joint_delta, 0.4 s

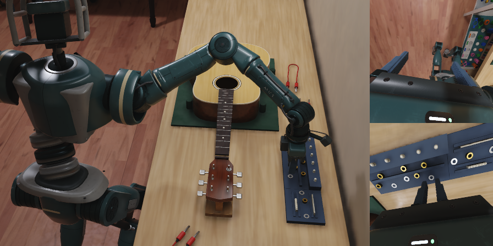R joints 136 49 87 78 -128 -67 -40, 52 -729 57, 0 0 -100, -99 -17 0, 20. L joints -3 133 40 103 -38 106 -142, 308 281 344, 0 0 -100, 0 -100 0, 110. Torso joints 262. Base. Camera -1027 -720 1119, 73 23 -65, 28 -96 -2

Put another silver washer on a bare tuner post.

R480522537502510532495500 B500500500
